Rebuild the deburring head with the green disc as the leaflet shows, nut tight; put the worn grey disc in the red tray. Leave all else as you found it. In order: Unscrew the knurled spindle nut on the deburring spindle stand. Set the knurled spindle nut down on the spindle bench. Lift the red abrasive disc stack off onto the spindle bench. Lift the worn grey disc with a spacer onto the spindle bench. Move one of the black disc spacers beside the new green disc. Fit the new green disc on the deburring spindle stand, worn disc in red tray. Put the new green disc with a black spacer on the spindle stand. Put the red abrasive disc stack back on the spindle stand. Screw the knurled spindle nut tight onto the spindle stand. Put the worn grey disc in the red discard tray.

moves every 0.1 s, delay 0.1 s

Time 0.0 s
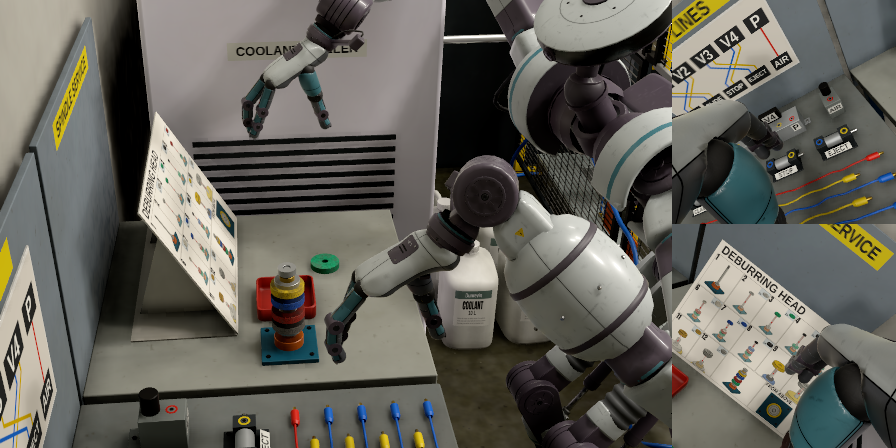C530 R476689668500600500403500475119t521486652i530630654m506630655e563601767 L517693505500600500597500524119t521514652i530370654m506370654e627708477

hold
R500498500 L500498500
R500493500e500496501 L500493500e500495500
R501487500e501490502 L500486500e500489501
R501481501e502483501 L501480500e500483501
R501476501500500501500e503480501 L501476500e498481502
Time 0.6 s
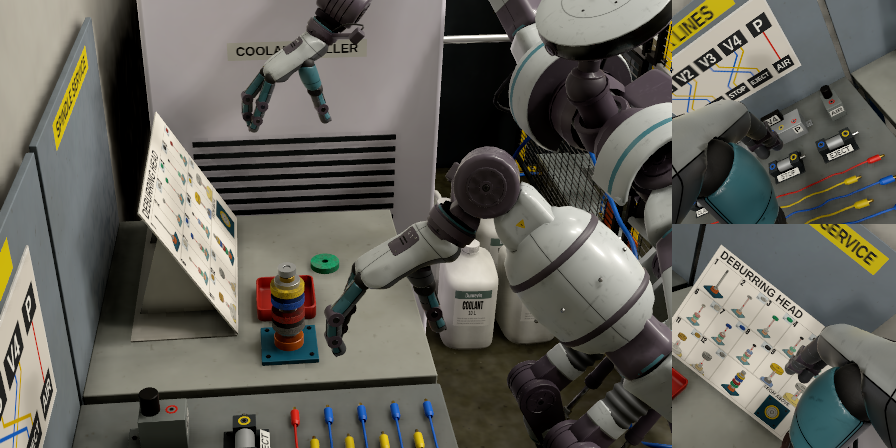C530 R476685668500600500403500475119t521486652i530630654m506630655e564599767 L517689505500600500597500524119t521514652i530370654m506370654e626706477

R500471500e504478501 L501471500500500501500e496478502
R500472499e503478500 L500472500e497478502
R500476500e502478499 L500476500e499478501
R500478500e503478499 L500479500e501478501
R500480500e502479499 L500480500e501479501
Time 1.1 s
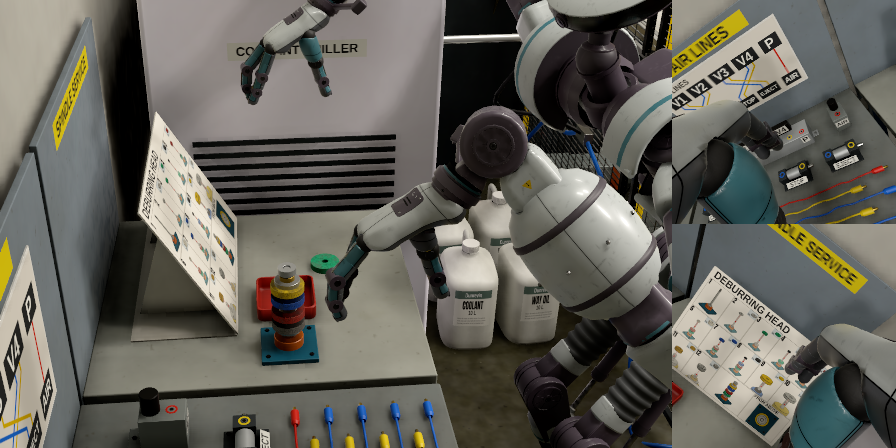C530 R476671668499600500403499475119t521486652i530630654m506630655e565587768 L518675505499600500597501524119t521514652i530370654m506370654e625694478

R501478500e503479499 L500479500e501480502
R501478500e503478499 L501479500e501480502
R500478500e503477499 L501478501e502479502
R500478500500500501500e503477499 L500478500500500501500e502478502
R500480500e503476498 L500479500e503478502
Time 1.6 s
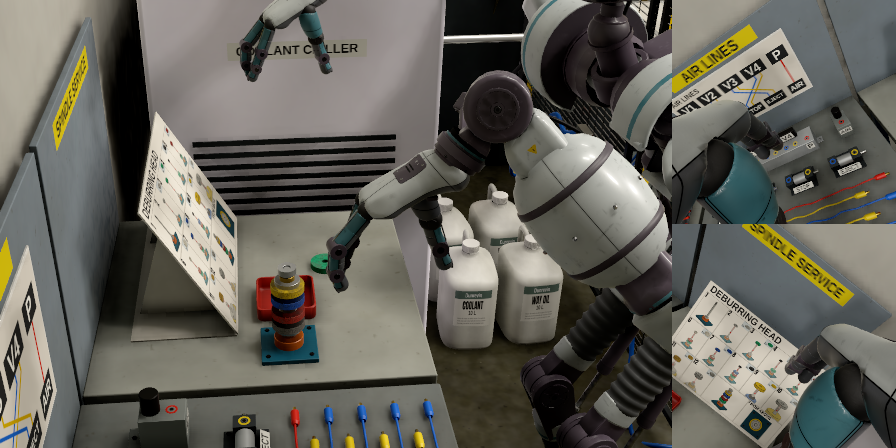C530 R476659668499600500403499475119t521486652i530630654m506630655e567576767 L518663505499600500597501524119t521514652i530370654m506370654e625683478

R501481500e503476498 L500481500e503479503
R500479500e503475498 L500479500e503478503
R500478500e504474497 L500479500e503477504
R500479500e504475496 L501479500e504477504
R500482500e502477496 L500483500e504479504
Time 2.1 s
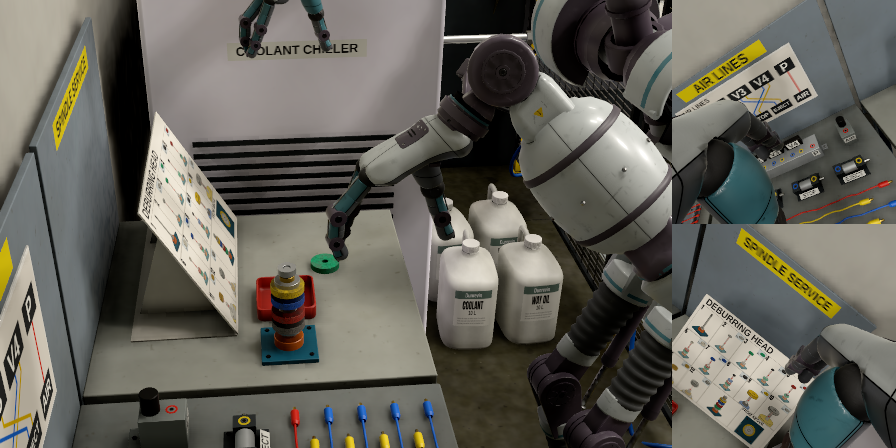C530 R476648668499600500403499475119t521486652i530630654m506630655e568563765 L518652505499600500597501524119t521514652i530370654m506370654e627671480

R499487500500500499500e501478495 L499487500500500499500e505481505
R498494500e499481494 L498494500e506484505
R497502499500500499500e496491496 L498501499500500499500e504494504
R498505499 L498505499
R499503500 L499503500
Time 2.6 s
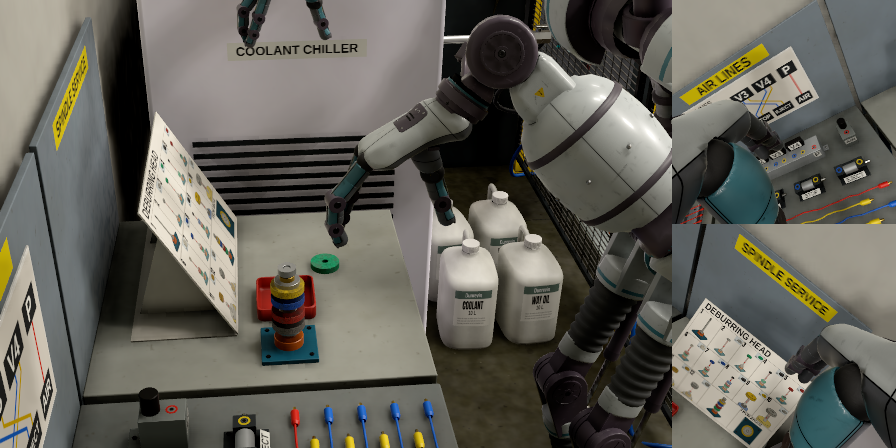C530 R476645668501600500403501475119t521486652i530630654m506630655e567553762 L517649505501600500597499524119t521514652i530370654m506370654e629663483

hold
hold
L497504510500503500500t500499500i500501500m500501500
L491513519500507500500t500496501i500504501m500504500
L485522529500510500500t500493501i500507501m500508500
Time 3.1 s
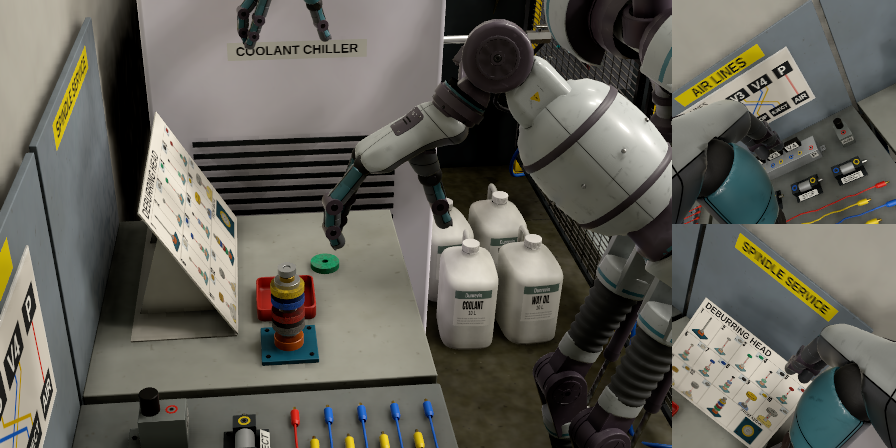C530 R476645668500600500403500475119t521486652i530630654m506630655e568553763 L516650508500600500598500521119t521513652i530372654m506370654e628664483

L481525535500512500500t500491501i500509501m500510500
L480527538500513500500t500490500i500510500m500510500
L481527539500514501500t500490500i500510500m500510500
L482528539500514501500t500490500i500510500m500511500
L481528539500514501500t500490500i500510500m500511500
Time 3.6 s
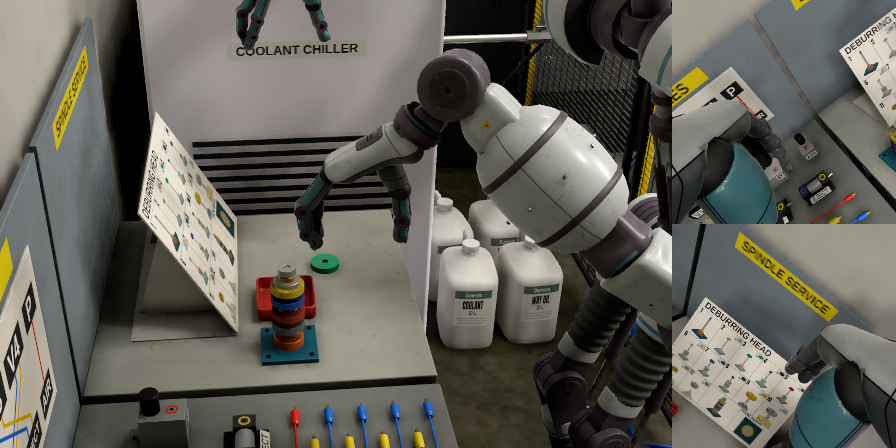C530 R476645668500600500403500475119t521486652i530630654m506630655e568553763 L505666529500600499600500495088t522497653i530389655m506388654e618675489

L480528539501514500500t500489500i500510500m500511500
L480528539501514500500t500489500i500510500m500511500
L480528538500514500500t500489500i500510500m500511500
L481529538500513501500t500491500i500504500m500505500
L481528539501513501500t500498500i500505500m500504500
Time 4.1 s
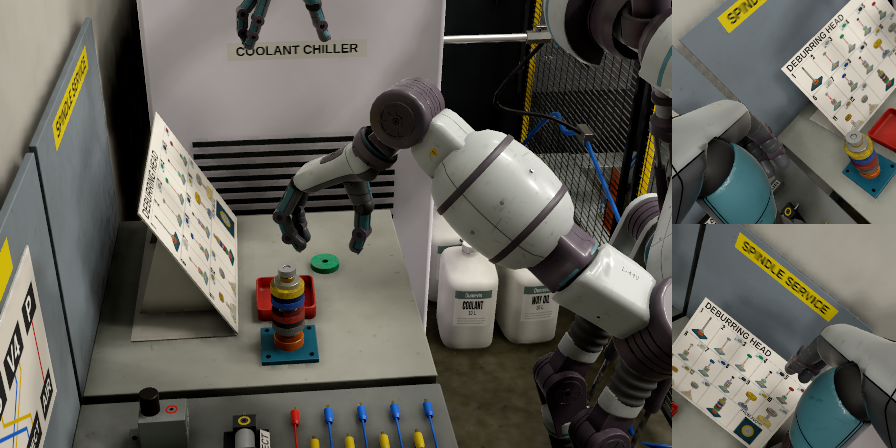C530 R476645668500600500403500475119t521486652i530630654m506630655e568553763 L495681549500600499595499470056t522480653i530403655m506404654e607684498

L482528539501514500500t500498500
L481528539500514500500
L480528539500514501500t500491499i500507499m500504499
L480528538500513501500t500499500i500500499m500501500
L482527536500513501500i500498500m500499500
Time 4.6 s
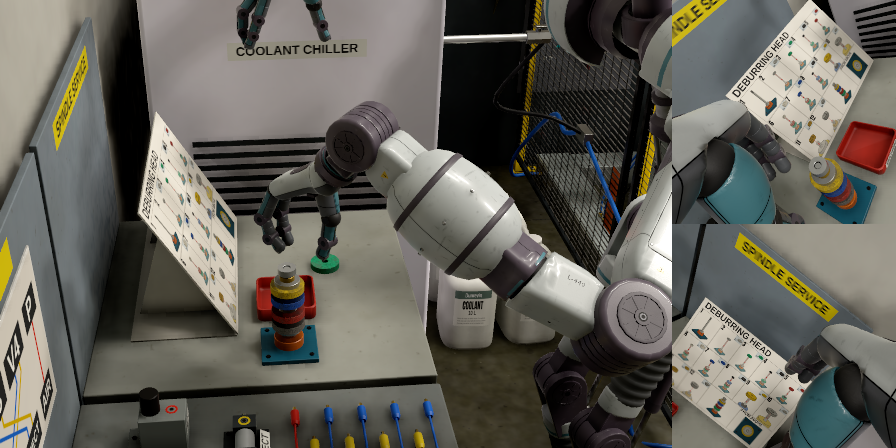C530 R476645668500600500403500475119t521486652i530630654m506630655e568553763 L484697570500600499584499446045t522474653i530410654m506408654e595692509

L485523531501511501500
L489517524501508500500
L494509513500505500500
hold
hold
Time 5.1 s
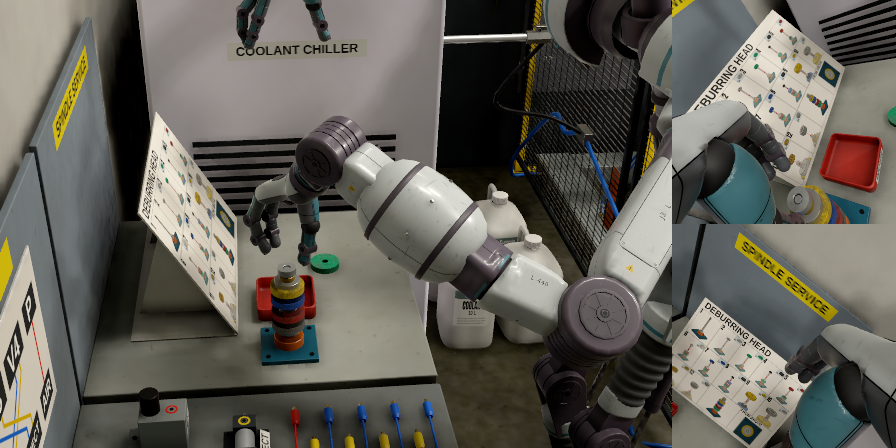C530 R476645668500600500403500475119t521486652i530630654m506630655e568553763 L479705581500600499577499436051t522477653i530406655m506406654e589695515

hold
L500508501
L499516503
L499520503
L499516501
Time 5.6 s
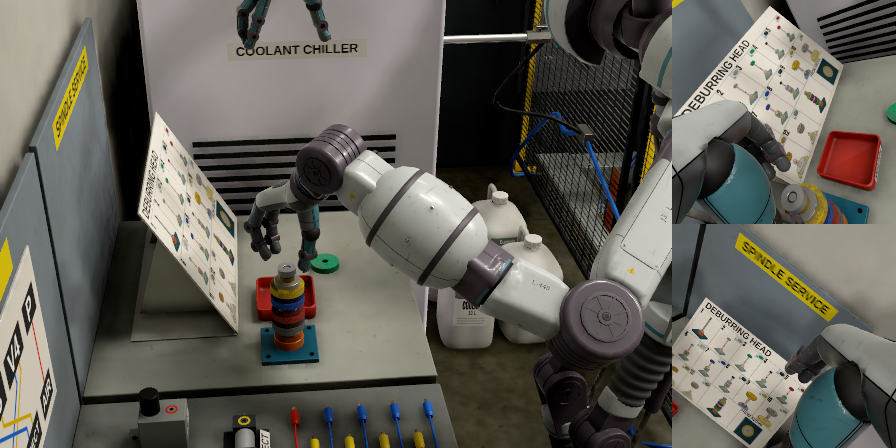C530 R476645668500600500403500475119t521486652i530630654m506630655e568553763 L479709581500600500577500436051t522477653i530406655m506406654e590697516

L500512500
L501509500
hold
hold
hold
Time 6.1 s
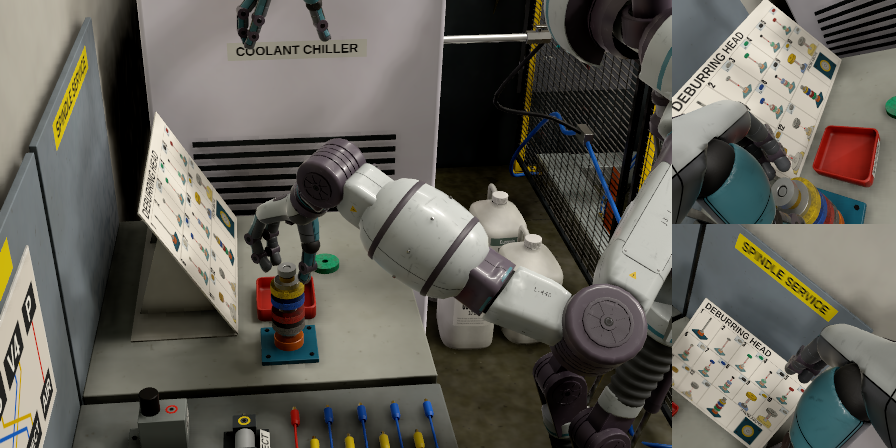C530 R476645668500600500403500475119t521486652i530630654m506630655e568553763 L479714582500600500577500436051t522477653i530406655m506406654e592699516

L500500500
Lt500498500i500502500m500501500
Lt500495500i500505500m500505500
Li500505500
Lt500495500i500505500m500505500
Lt500496500i500505500m500505500
Lt500496500i500505500m500505500
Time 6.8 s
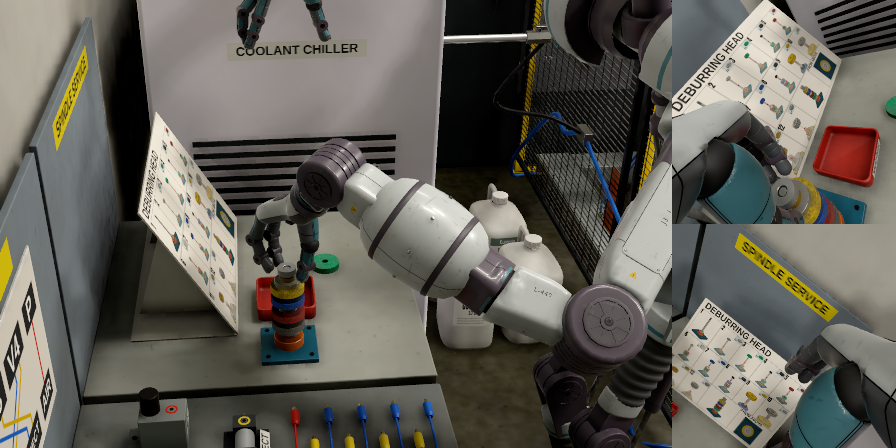C530 R476645668500600500403500475119t521486652i530630654m506630655e568553763 L479714581500600500577500436039t522472653i530412655m506412654e592699516

Lt500496500i500505500m500505500
Lt500496500i500506500m500505500
Lt500496500i500506500m500505500
Lt499496500i500501500m500505500
Lt499496500m500505500
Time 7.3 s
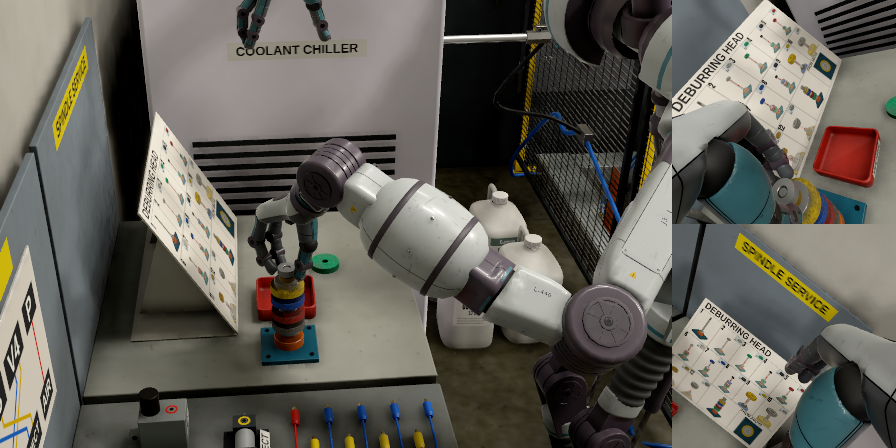C530 R476645668500600500403500475119t521486652i530630654m506630655e568553763 L479714582500600500577500436026t521466654i530418655m506421655e592699516

Lt500499500i500503499m499500500
Lt501489497i500510497m500502498
Lt502481494i500516495m500505497
Lt502481494m501506498
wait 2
L500499500500488500500m500506498
L499499500500476500500
L500500500500472501500
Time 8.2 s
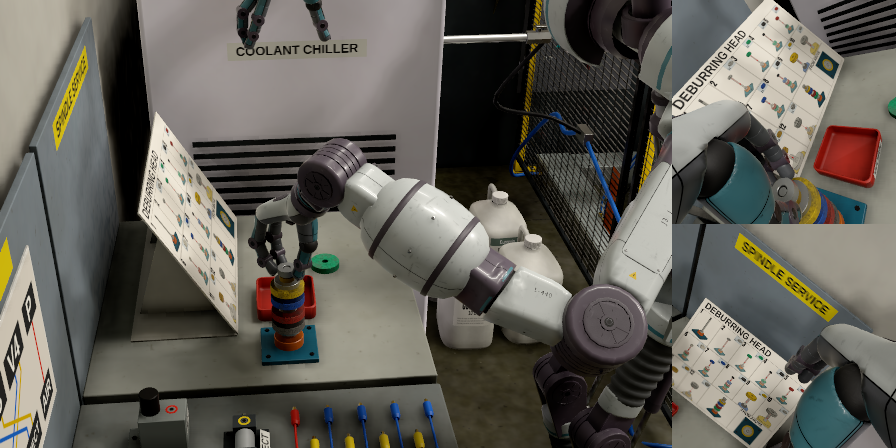C530 R476645668500600500403500475119t521486652i530630654m506630655e568553763 L479714582500600500581500441023t522464653i531420654m506421654e593700516

L500500500500472501500t502479494i499516496m500506498
L500500500500472500500t502476493i499518495m500507498
L499500500499472500500t503473492i499520494m501508497
L500500500499472500500t503473491
L500500500499474500500
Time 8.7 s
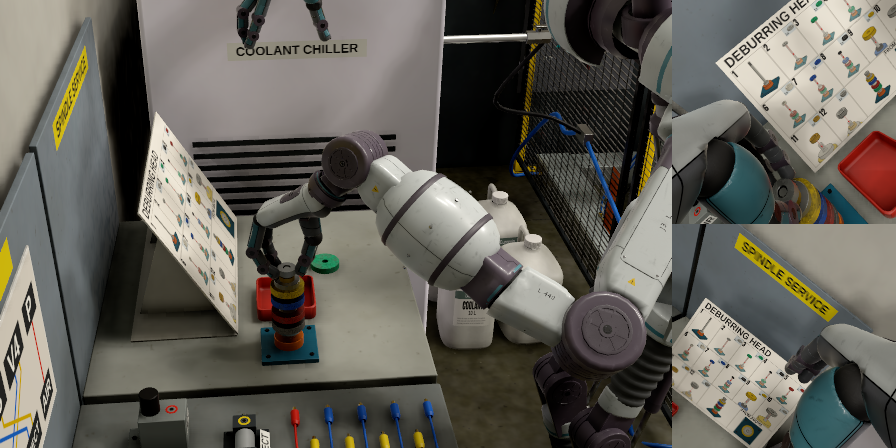C530 R476644668500600500403500475119t521486652i530630654m506630655e568553763 L479714582500600500599501489022t521464653i531421655m506422654e593705520

L500500500499483500500i498519493
hold
hold
hold
L505500500t502486496i500510497m500504498
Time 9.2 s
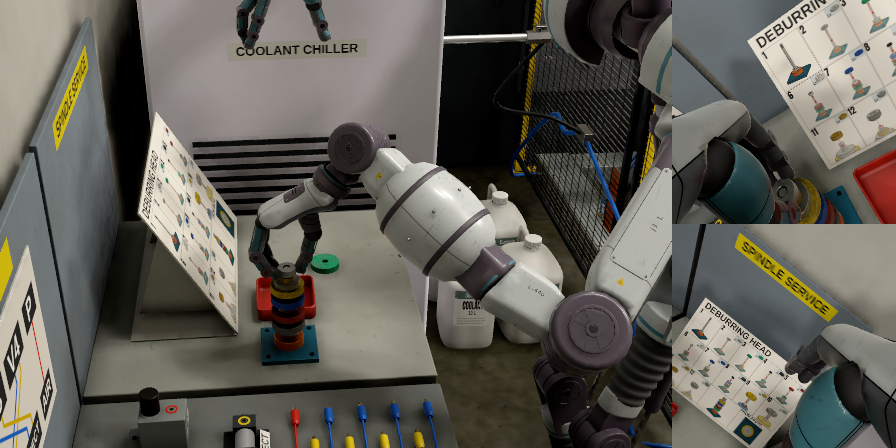C530 R476645668500600500403500475119t521486652i530630654m506630655e568553763 L479714582499600500599501515022t521464653i530421655m506422654e591707524

L510500502t499500500i500501500m500501500
L514500503t500502500i500501500m500501500
L516500502i499503499m500502499
L517501493t500503500i499505498m501505498
L518502484t500503500i499509498m501507497e515497484
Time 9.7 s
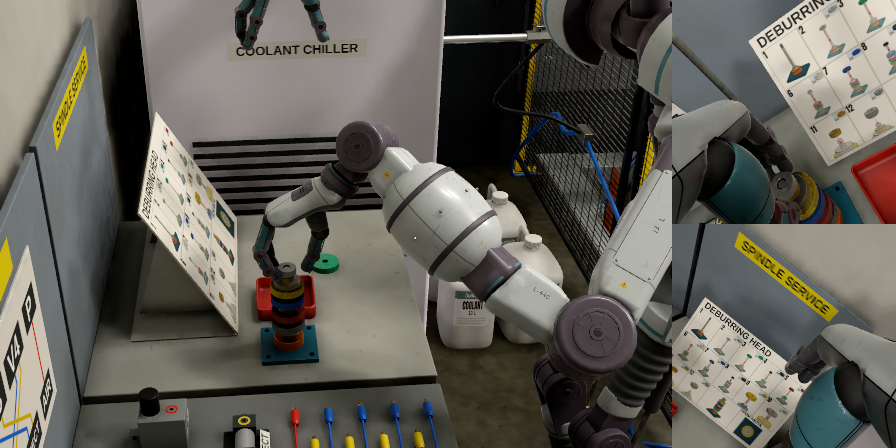C530 R475645668500600500403500475119t521486652i530630654m506630655e568553763 L482713582498600499599502515034t521465653i531408657m505412657e593708523

L520501483t500506500i499512497m501504497e517497483
L522501488t500508500i498515497m500494499
L522501501t500510501i499514497m500489501
L518500514t500511501i500505498m500488501
L510499522t500509500i500495499m500490500
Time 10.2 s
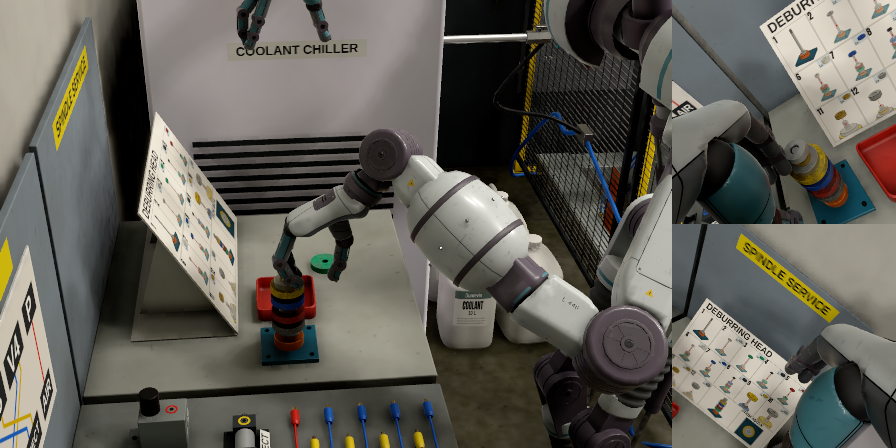C530 R476644667500600500403500475119t521486652i530630654m506630655e568553763 L492713577499600500599501515046t521477653i529413654m506408654e601708517

L504500526t500505500i501491501m500494500
L497501526i501491501
L491501524i501493501
L485502521i500498501m501493502
L481503514m501489503
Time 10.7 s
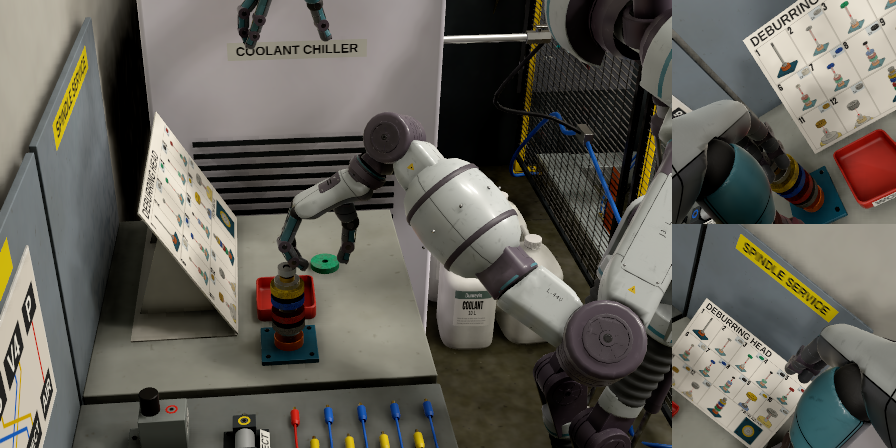C530 R476644667500600500403500475119t521486652i530630654m506630655e568553763 L492712588498600499599502516054t521482653i530402654m505412652e596710523

L480504502i500501500m501486504
L482504489m500484504
L487504477m499482504
L493504467m499481504
L502504465e515494482
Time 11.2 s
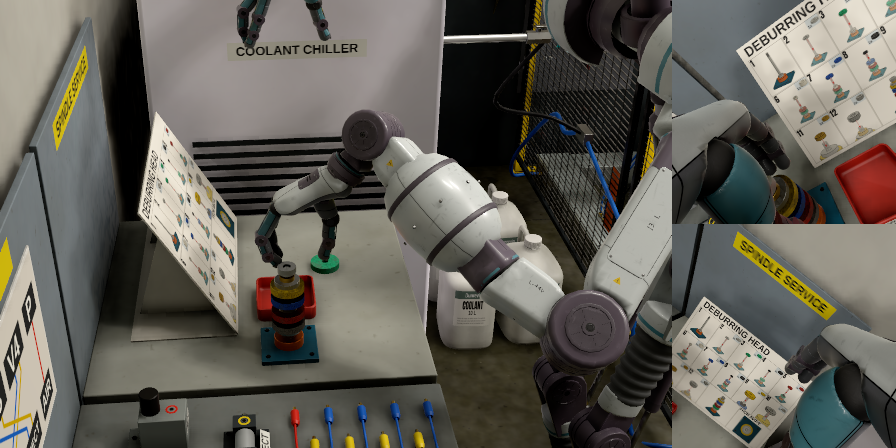C530 R475645669500600500403500475119t521486652i530630654m506630655e568553763 L484713585499600499599501514063t521482653i530403655m507393656e592708524

L509500471m498502499e517494481
L515499480m499508498
L519500491500500499500i498508500m499509499
L518500502i499510500m500506499
L516500511i500512500
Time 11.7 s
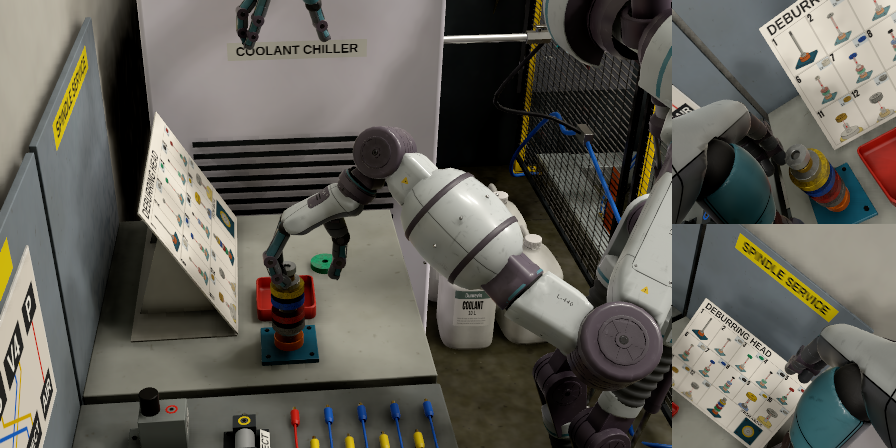C530 R476644667500600500403500475119t521486652i530630654m506630655e568553763 L490713576500600499599501515063t521482653i528397655m506401655e599707517

L511500521i502510499
L505501529i502507499m500501500
L497501531i502500500
L491501527i502496500
L486502523i501495501m502494502
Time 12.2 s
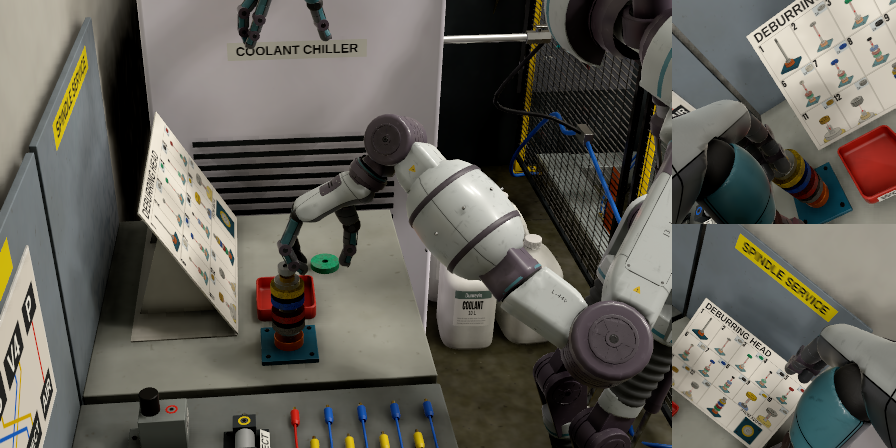C530 R476644668500600500403500475119t521486652i530630654m506630655e568553763 L493712586499600499599501516052t521482653i529409654m504410653e598709521

L481504513i500495501m502489503
L480504501m501487503
L482504489m500485503
L487504477m499483504
L493503468m499484503
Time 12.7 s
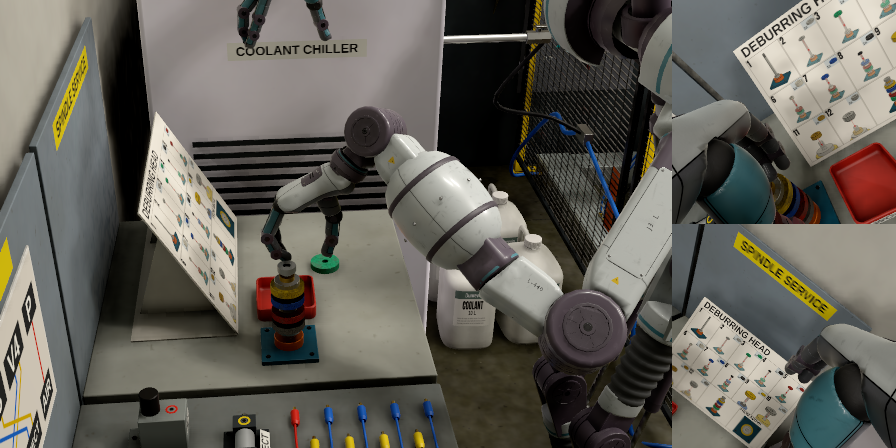C530 R476645669500600500403500475119t521486652i530630654m506630655e568553763 L485712591499600499599501513057t521481653i530403655m508405654e590709527

L502503466m498494501e516494482
L509500472m498501500e518495481
L515499480i499504499m499507499
L519500490i499508499m499508499
L518499501i500510499m500507499
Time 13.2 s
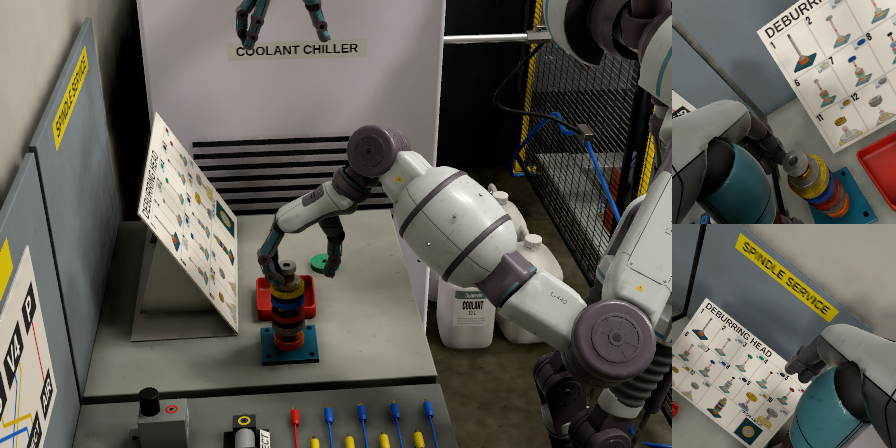C530 R476645667500600500403500475119t521486652i530630654m506630655e568553763 L489712576500600500599500515064t521482653i529396655m506399655e599707517

L516500511i501511499
L511500522i502511500
L506500529i502507500
L498500533i502500501
L491501528i501496501
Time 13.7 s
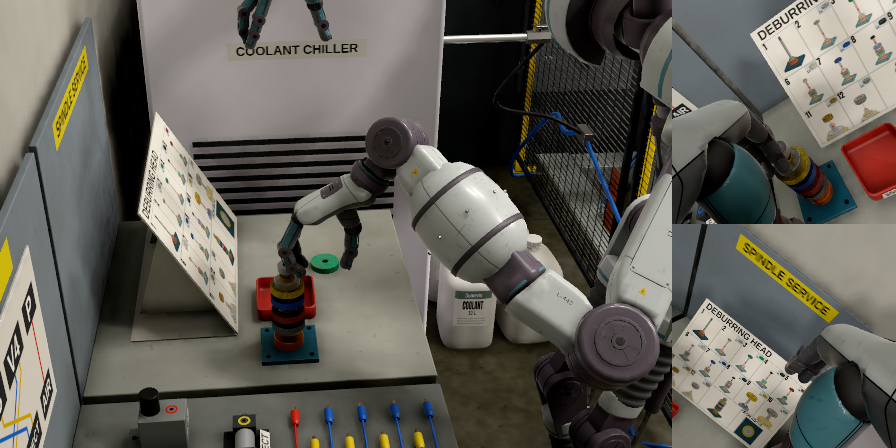C530 R476644667500600500403500475119t521486652i530630654m506630655e568553763 L494712583499600499599501515054t521482653i529409654m505405654e599709519

L485502523i501495500m502494501
L481504513i500496500m502489502
L480504500i500497500m501486503
L482504489m500485503
L487503477m499483503
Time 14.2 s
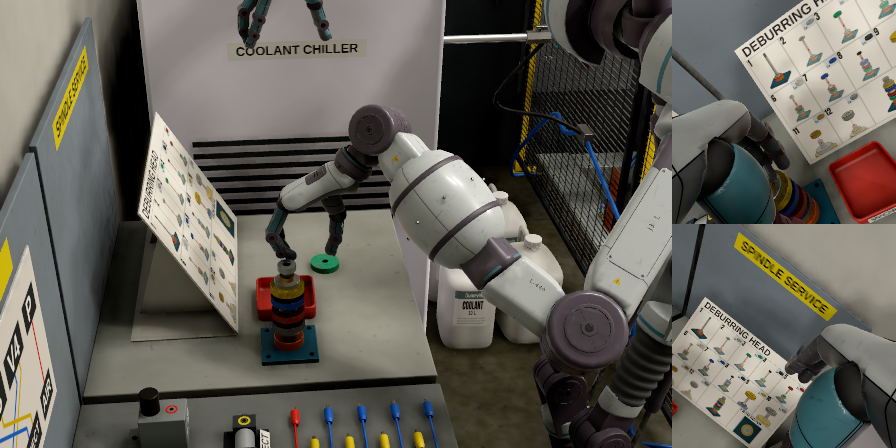C530 R476645669500600500403500475119t521486652i530630654m506630655e568553763 L486711592499600499599501514054t521481653i530403655m508411652e591709527

L493503469m499484503
L502502467m498495501e515494482
L509500472m498502500
L515499480m499508499
L519501491i499507500m499508499
